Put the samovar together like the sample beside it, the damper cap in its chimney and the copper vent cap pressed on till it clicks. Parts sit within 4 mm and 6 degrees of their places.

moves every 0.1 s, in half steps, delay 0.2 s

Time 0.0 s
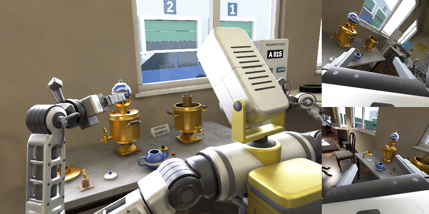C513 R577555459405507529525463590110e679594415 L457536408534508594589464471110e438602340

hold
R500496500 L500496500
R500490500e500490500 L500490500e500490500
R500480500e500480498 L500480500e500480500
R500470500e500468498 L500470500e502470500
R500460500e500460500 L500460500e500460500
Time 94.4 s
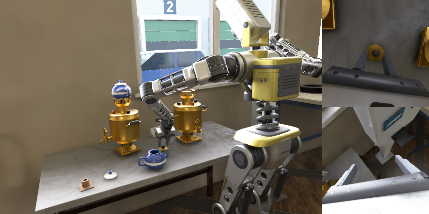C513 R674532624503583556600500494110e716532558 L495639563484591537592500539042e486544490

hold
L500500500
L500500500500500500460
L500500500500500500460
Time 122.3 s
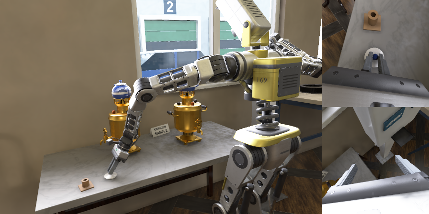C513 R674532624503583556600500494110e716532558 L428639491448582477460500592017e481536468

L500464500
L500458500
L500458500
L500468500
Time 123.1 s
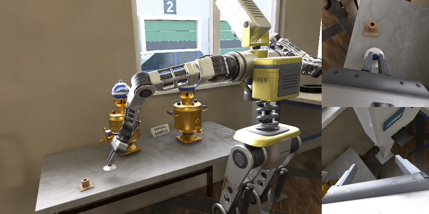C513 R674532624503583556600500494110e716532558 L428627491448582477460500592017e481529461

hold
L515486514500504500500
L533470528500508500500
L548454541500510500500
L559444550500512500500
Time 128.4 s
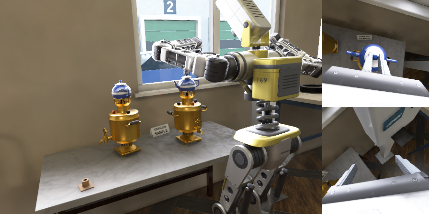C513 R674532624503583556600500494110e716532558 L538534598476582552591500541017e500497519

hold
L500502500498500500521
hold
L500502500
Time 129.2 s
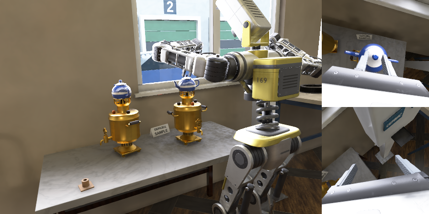C513 R674532624503583556600500494110e716532558 L538535598477582551591500541038e500498519

L513432468500500500503
L516424465500500500529
L517424461
L517426459500500500531
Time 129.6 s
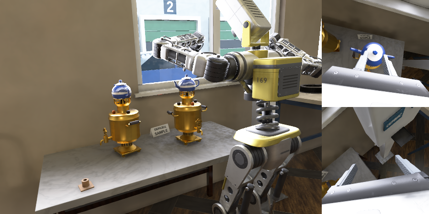C513 R674532624503583556600500494110e716532558 L541522592477582552591500541067e501491517

L517432459
L516442465500500500512e508464481
L512460474
L507476485
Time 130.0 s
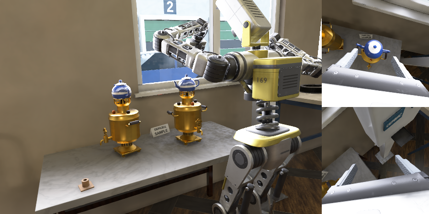C513 R674532624503583556600500494110e716532558 L545507583477582552591500541108e503483513

L504488493
L501494496
hold
L500498500
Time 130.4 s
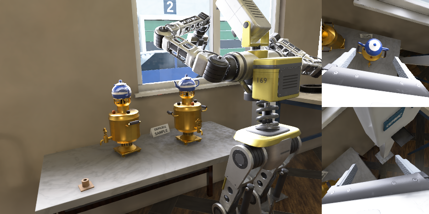C513 R674532624503583556600500494110e716532558 L546503581477582552591500541108e504481512

hold
hold
hold
hold
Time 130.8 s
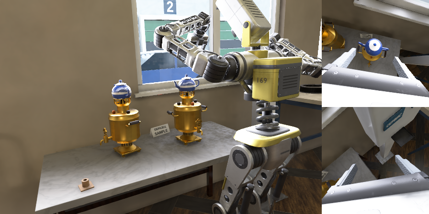C513 R674532624503583556600500494110e716532558 L546503581477582552591500541108e504481512

hold
hold
hold
hold
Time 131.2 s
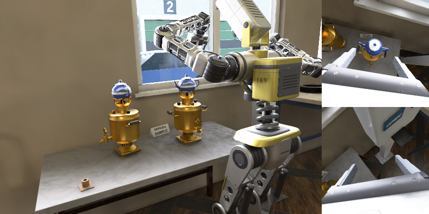C513 R674532624503583556600500494110e716532558 L546503581477582552591500541108e504481512

done
